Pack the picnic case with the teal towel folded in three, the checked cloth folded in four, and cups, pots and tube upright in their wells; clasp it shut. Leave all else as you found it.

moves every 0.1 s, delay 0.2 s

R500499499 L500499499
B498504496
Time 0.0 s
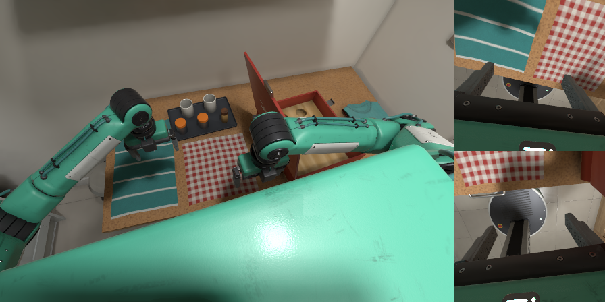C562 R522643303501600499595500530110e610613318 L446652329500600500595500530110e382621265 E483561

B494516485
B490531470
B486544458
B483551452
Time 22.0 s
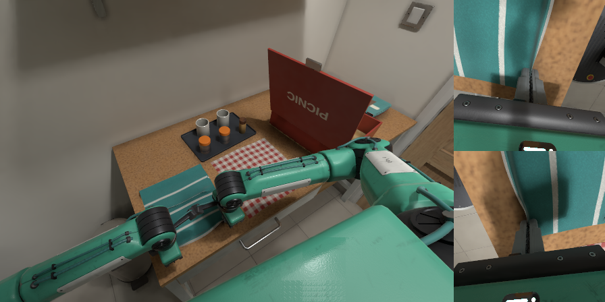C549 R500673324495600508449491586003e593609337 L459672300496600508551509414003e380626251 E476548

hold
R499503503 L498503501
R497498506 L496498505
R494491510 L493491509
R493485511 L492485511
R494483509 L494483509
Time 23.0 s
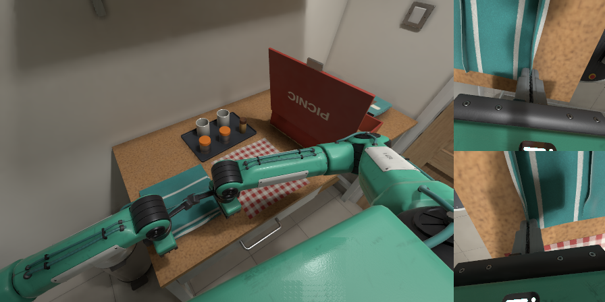C549 R498667329495600508450490586003e592607339 L457666304496600508551509414003e379622253 E476548

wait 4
R496493505498500499500 L497493504499500499500
R493486511497500498500 L493486511497500499500
R489480516496500497500 L489481516496500498500
R488478519495499497500 L488479519495500497500
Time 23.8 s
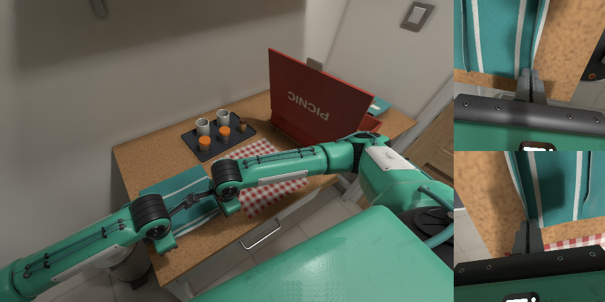C549 R497666329495600507450491586003e591606339 L456665304496600507551508414003e379622253 E476548

R486474522494500497500 L486475521494500497500
R485473524494500496500 L485473524494500496500
R483476527494500495500 L484477527493500496500e495478517
R481482530492500495500 L481484530492500496500e494471520
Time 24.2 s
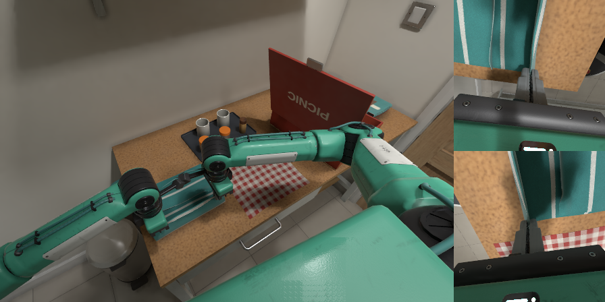C549 R492657338499600500449500586003e585602344 L451657312500600500551500414003e378617258 E476548

R481493531489500494500 L480494531490500494500e498477518
R481503531488500493500 L481503531488500492500
R482513530487500492500 L482512529487500492500
R483519528488500492500 L484519527487500493500
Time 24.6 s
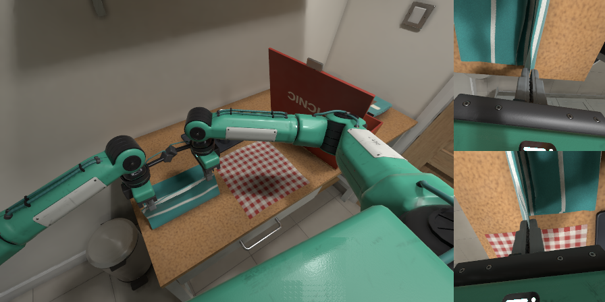C549 R485650350507599487450515585003e573598349 L444650325507599488550486415003e376607265 E476548

R485522525489500493500 L485522524488499493500
R486522522490500494500 L487521521490499494500
R489520518492500495500 L488518517492500495500
R491517516494500495500 L490516515493500496500
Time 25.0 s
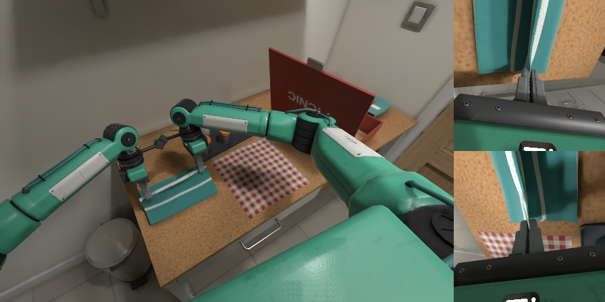C549 R478657362518593469453536580003e556599349 L437657337518593468547464420003e383607271 E476548

R493513512495499496500 L493512512495500497500
R494509509496499497527 L495509509496500498528
R497504504 L497504504
hold
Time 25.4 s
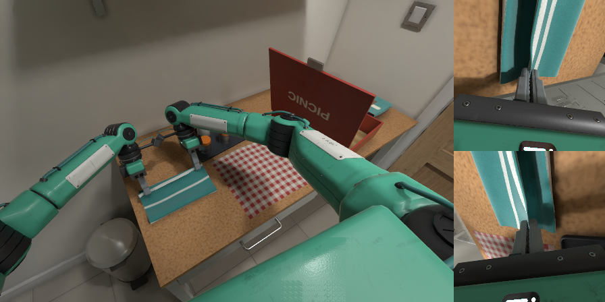C549 R473665369524588458455548575003e540600347 L433664344525588458544452425003e391607277 E476548

L500499499
R501498499 L500498499
R499488503 L499494501
R497478506500501500500 L498489502
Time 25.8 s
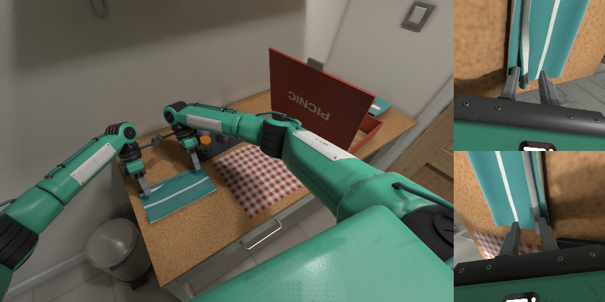C549 R472666371526587457456550574030e536599347 L432665345525587457544450425031e392606279 E476548

R497476505501505500503 L498485502
R499481501503510499505e504490505 L497483500
R501489498505514499500 L496481497e491486502
R501496497505516499503 L495481493502500501503e484483498
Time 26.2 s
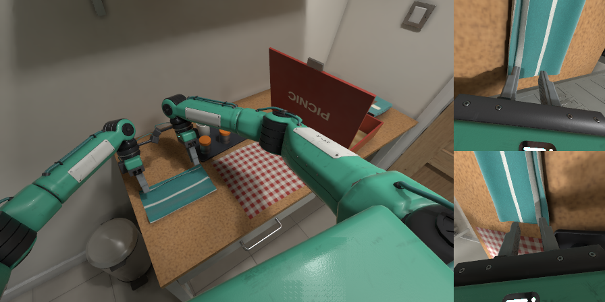C549 R471659373525587457458550576033e536597348 L431662346525587457544450425031e392605280 E476548

R502501496505518499500 L493483488505500503500e479488491
R502501496506518498503 L492485483507500504500e476494484
R503503495506518498500 L493489479507500504500
R502503495506518499503 L494491476507500504500
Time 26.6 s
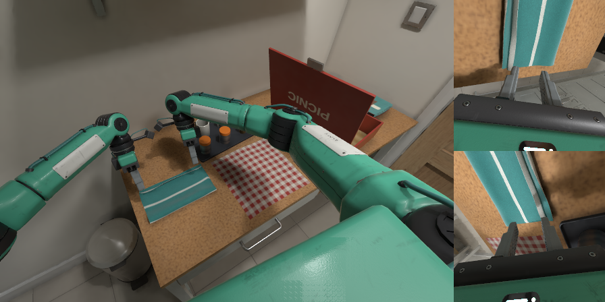C549 R471657372517589459477544587038e543596349 L429655344523589460545454424034e385600277 E476548

R503504496506518499500 L494493475507500504500
R503503495506518499503 L493492475507500504504
R503504495505518499500 L493493476507500504500
R503503496505518499503 L494493475506500504500
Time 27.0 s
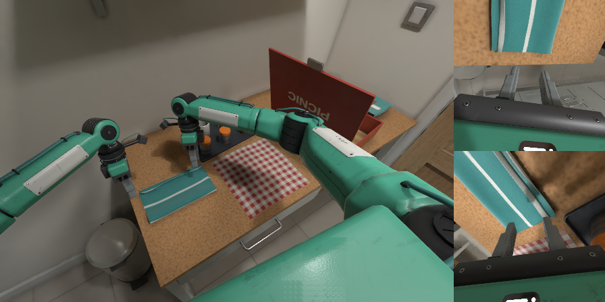C549 R472659371509593464502536593044e551599349 L426651335518594470548465419034e374599267 E476548

R503504496506518499500 L494493475506500504500
R504504496506518499503 L493492476507500504503
R504504496506517499500 L493492476507500504500
R503504496506517499503 L494493476506500504500
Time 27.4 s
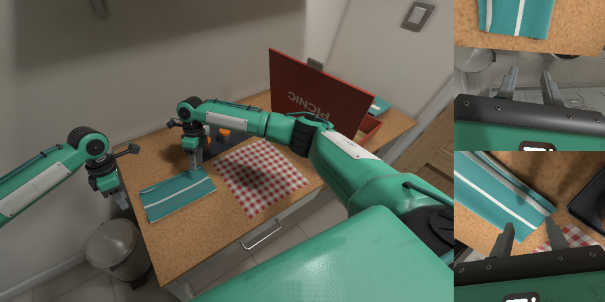C549 R473661369502595470528528592050e558601348 L423648324512597480550477416038e366599257 E476548

R503505496506518498500 L494493477506500503500
R504504496505518498503 L494494479506500503500
R504504496505518499500 L495494481505500503500
R504504497506518499503e509502498 L496495483504500503503
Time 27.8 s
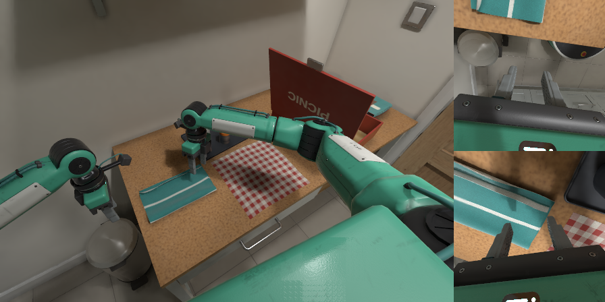C549 R475663368497598479551519584056e563604347 L420645315506599490551488415041e359597247 E476548

R504505497506518499500 L497495485504500503500
R504505497506518499503 L497496487503500502500
R504505496506518499500 L498496490503500501500
R504504497506516499500 L498497492502500501500
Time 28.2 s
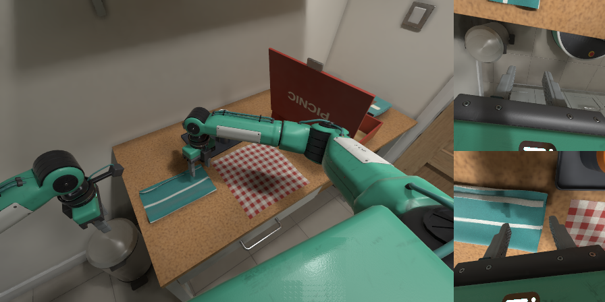C549 R476665367495599489572512568062e568605346 L418643308502600497551497414044e355596240 E476548

R502502498503510499500 L499498495
L500499498
hold
R501499499
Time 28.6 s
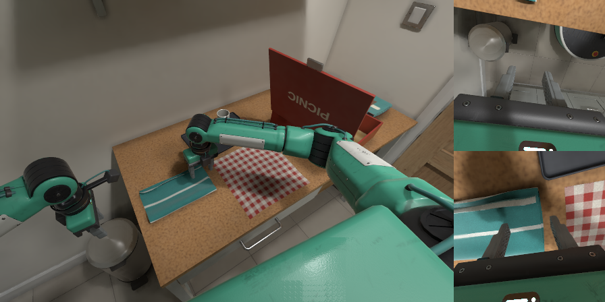C549 R477667366495600497585506552065e570607345 L417642305500600500551500414044e354595237 E476548

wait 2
R501499499 L501499499
R502499499 L501498499
hold
L501499499
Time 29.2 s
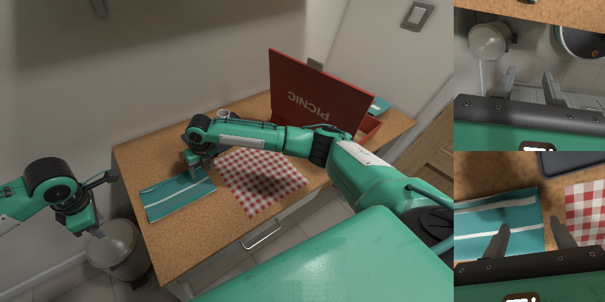C549 R477667366495600497586506552065e570607345 L417642305500600500551500414044e354595237 E476548

hold
hold
R504504496
R506508492
R506510493
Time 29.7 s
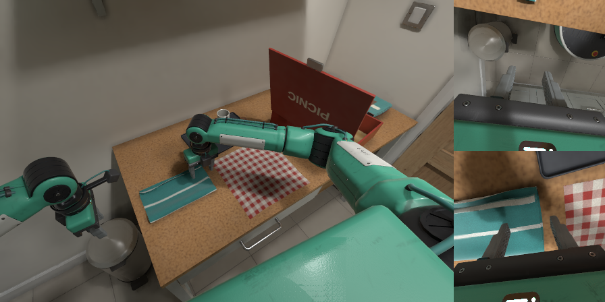C549 R478667366495600497585506552065e570607345 L417642305500600500551500414044e354595237 E476548

R504509496501500500500
R502509498
R501509498500499500500
R500506499
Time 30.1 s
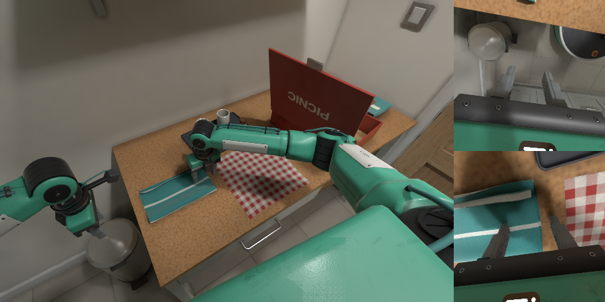C549 R480672364495600497585505552065e572609343 L417642305500600500551500414044e354595237 E476548

hold
hold
hold
R499503499
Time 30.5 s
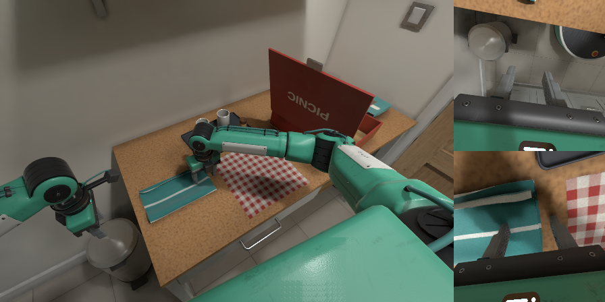C549 R480673364496600497585505552065e572610343 L417642305500600500551500414044e354595237 E476548

R498503498500500502494
R497503497
R496503496499500502494
R495503496
R495503495498500502494
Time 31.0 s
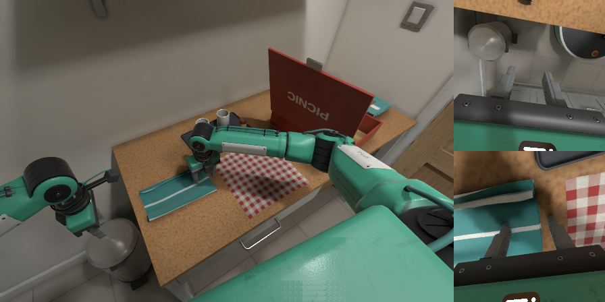C549 R479673364496600498585504552060e571610343 L417642305500600500551500414044e354595237 E476548

R494503495
R494503495499500503492
R493503494499499504500
R493503494498499504490
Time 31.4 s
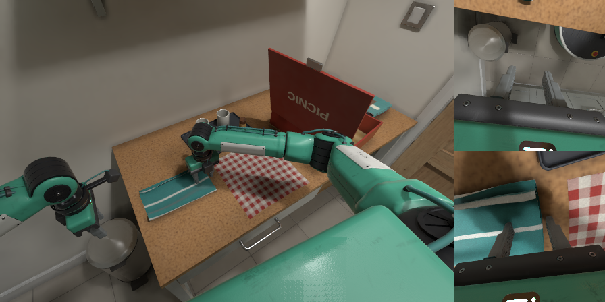C549 R479673364496600497585505552052e570610343 L417642305500600500551500414044e354595237 E476548

R492503493497500504500
R492503493497500505490
R491503493497500506490
R491503493497500506490
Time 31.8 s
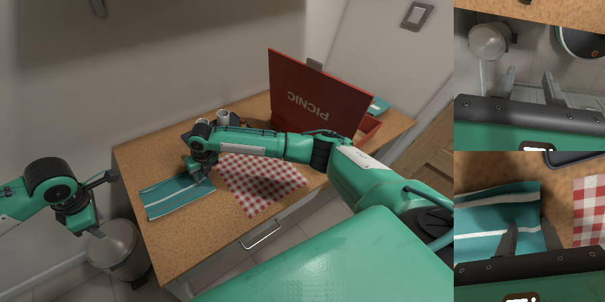C549 R477673363494600496585507552039e570611343 L417642305500600500551500414044e353595237 E476548

R491504493497500506490
R493504494497500505492
R493504494498500504490
R495504496499500503492
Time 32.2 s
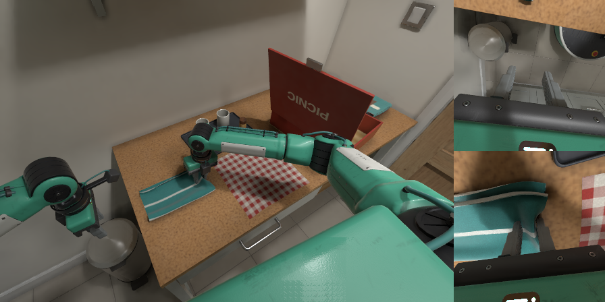C549 R475673362489599493585513552024e571612342 L417642305500600500551500414044e353595237 E476548

R496504496
R498504497499500502497
hold
hold
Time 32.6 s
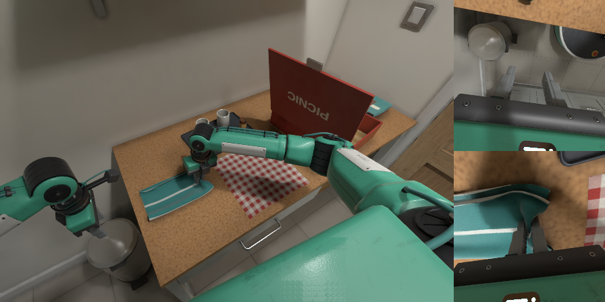C549 R474673361486599492584516551010e571612342 L417642305500600500551500414044e354595237 E476548

hold
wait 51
R497500497
R494495495e496497503
R493488494
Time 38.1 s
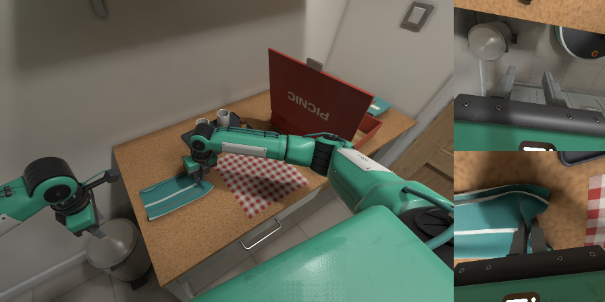C549 R474673361486599492584516551008e571612342 L417642305500600500551500414044e354595237 E476548

R494482495
R496485496
R498492498
hold
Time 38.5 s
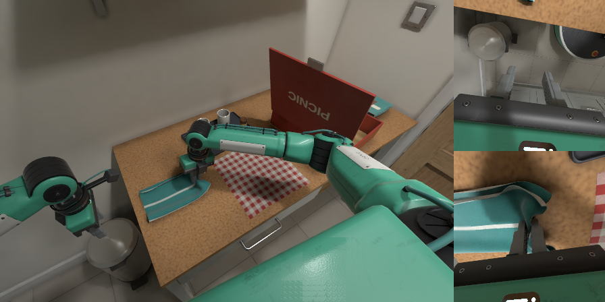C549 R472668359485598491584517551008e571611343 L417642305500600500551500414044e354595237 E476548

hold
hold
hold
R498489497501500499500
R494477495501500498500
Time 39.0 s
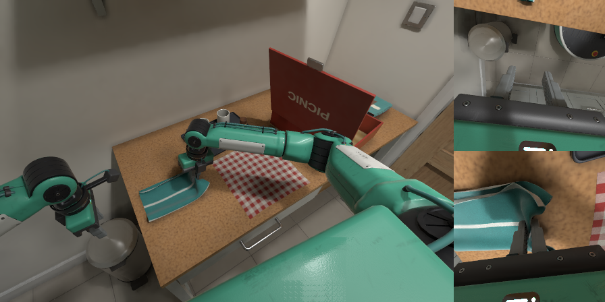C549 R471667359485598491584517551008e570610343 L417642305500600500551500414044e354595237 E476548

R490466493501500498500
R489460492502500497500
R488455491502500496500
R488453491502500496500
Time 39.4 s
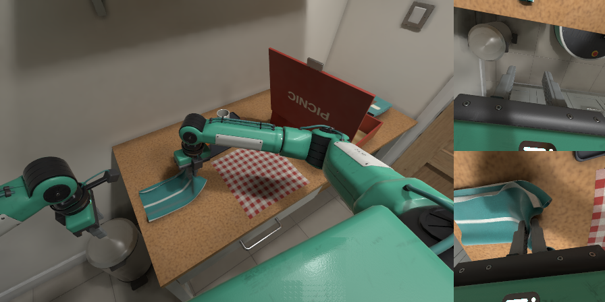C549 R469659357487599492584515552008e567608345 L417642305500600500551500414044e354595237 E476548

R488452491502500496500e477477512
R489451491502500497500
R491450490502499497500
R493450490e484464512
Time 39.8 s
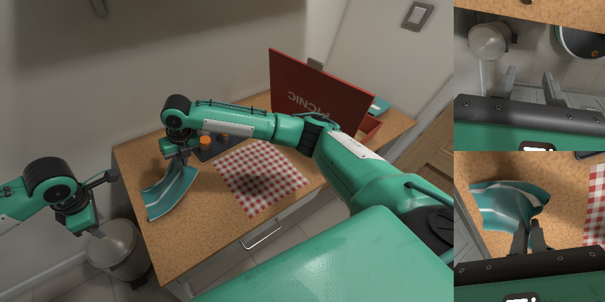C549 R464640354493600495585509552008e559600349 L417642305500600500551500414044e354595237 E476548

R495449491e490453514
R498449492e494450512
R499449492e495451509
R499449492e497448507
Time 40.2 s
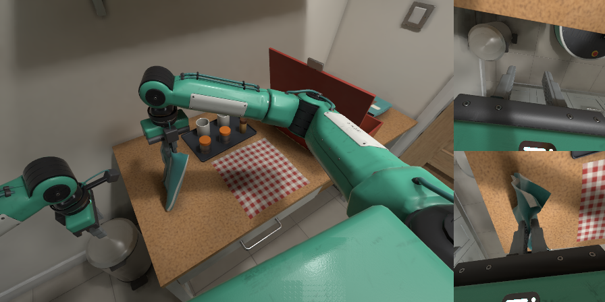C549 R460619350495600497585505553008e553585355 L417642305500600500551500414044e354595237 E476548

R499454492e495455504
R500459493e496465502
R500466495e497470500
R500474496e497472499
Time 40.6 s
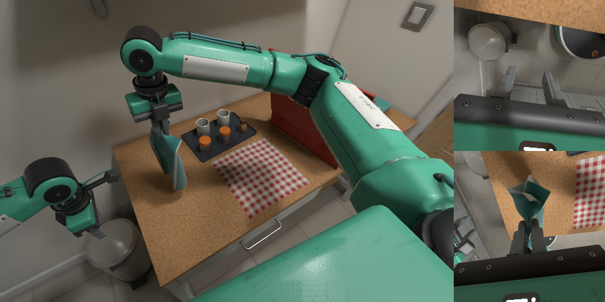C549 R459599347495600497585505553008e552564358 L417642305500600500551500414044e354595237 E476548

R500485497e498483499 Le500496502
hold
hold
hold
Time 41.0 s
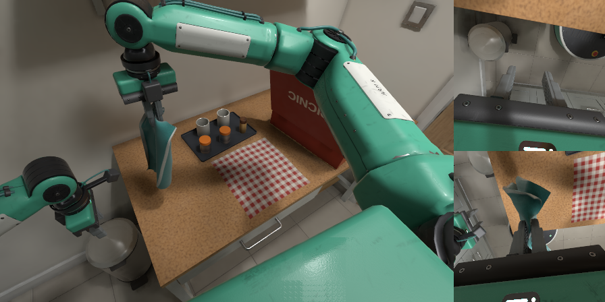C549 R459587346495600497585505552008e551553358 L417642305500600500551500414044e354594237 E476548

hold
hold
hold
hold
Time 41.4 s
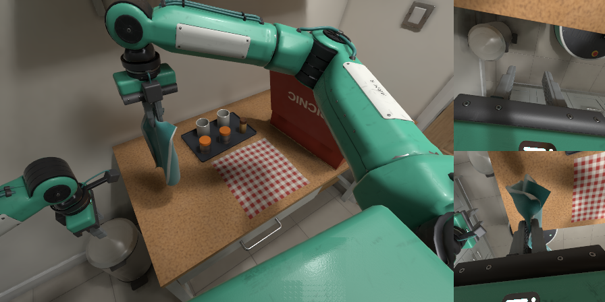C549 R459588346495600497585506553008e551553357 L417642305500600500551500414044e354594237 E476548

hold
hold
hold
hold
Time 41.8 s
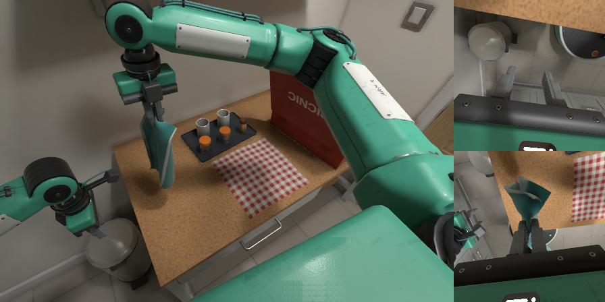C549 R459588346495600497585506553008e551553357 L417642305500600500551500414044e354594237 E476548

hold
hold
hold
hold
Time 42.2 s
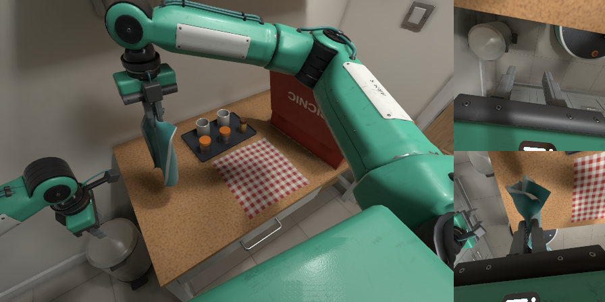C549 R459588346495600497585506553008e551553357 L417642305500600500551500414044e354594237 E476548

hold
hold
hold
hold
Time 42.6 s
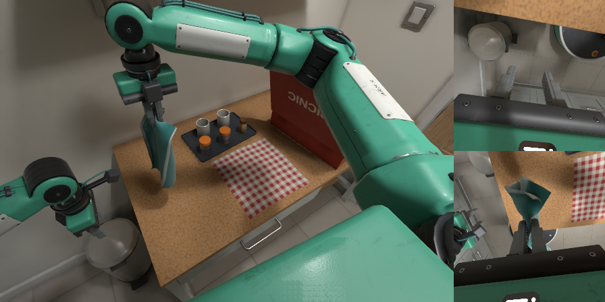C549 R459588346495600497585506553008e551553357 L417642305500600500551500414044e354594237 E476548

hold
hold
hold
hold
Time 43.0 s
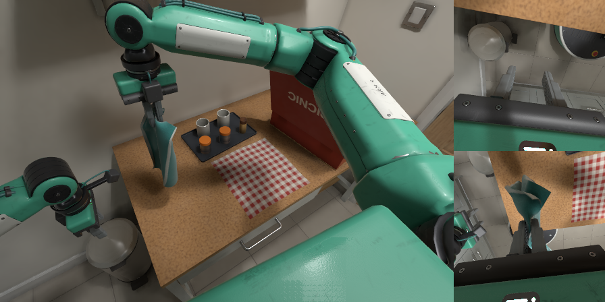C549 R459588346495600497585506553008e551553357 L417642305500600500551500414044e354594237 E476548

hold
hold
hold
hold
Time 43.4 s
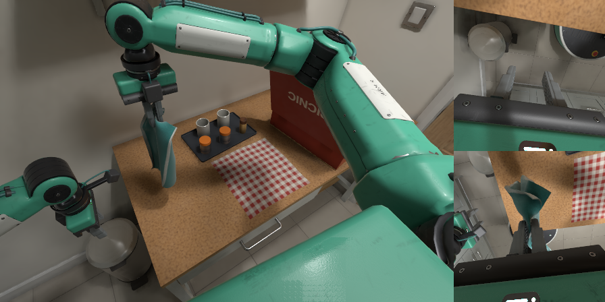C549 R459588346495600497585506553008e551553357 L417642305500600500551500414044e354594237 E476548

hold
hold
hold
hold
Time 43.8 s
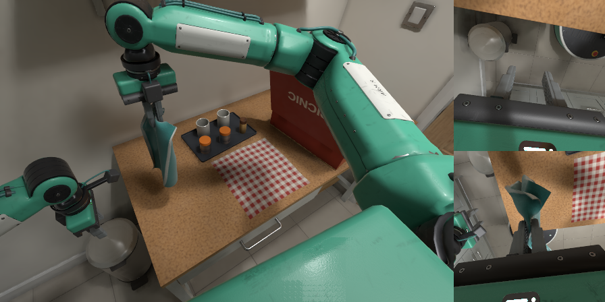C549 R459588346495600497585506553008e551553357 L417642305500600500551500414044e354594237 E476548

hold
hold
hold
hold
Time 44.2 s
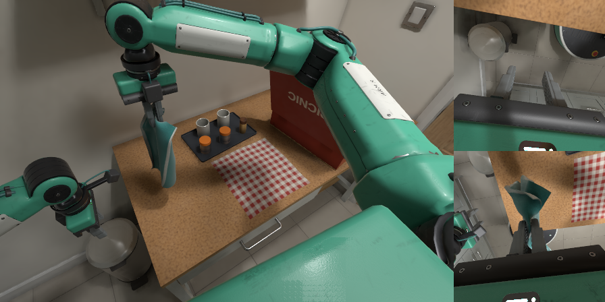C549 R459588346495600497585506553008e551553357 L417642305500600500551500414044e354594237 E476548

hold
hold
B499492494
B498479483
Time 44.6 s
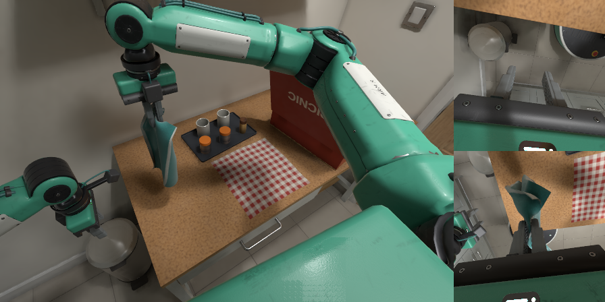C549 R459588346495600497585506553008e551553357 L417642305500600500551500414044e354594237 E476548

B497464471
B495452462
B493443455
B493440453
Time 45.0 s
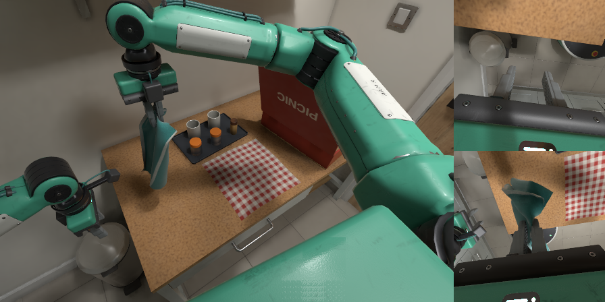C549 R460588346496600497585505553007e554553359 L418643305501600500551500414044e356594239 E476548

B493443454
B494448457
B495458465
B497470476
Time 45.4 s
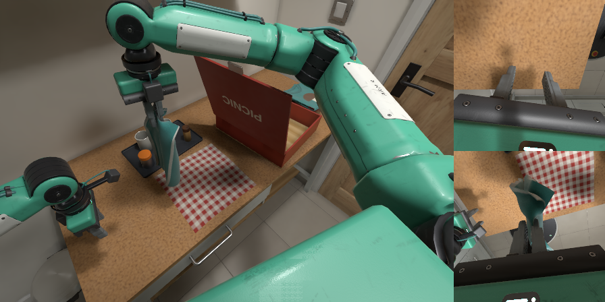C549 R459588345495600497585506553007e550553357 L417642304500600500551500414044e353594236 E476548

R497499498 B499485488
hold
hold
hold
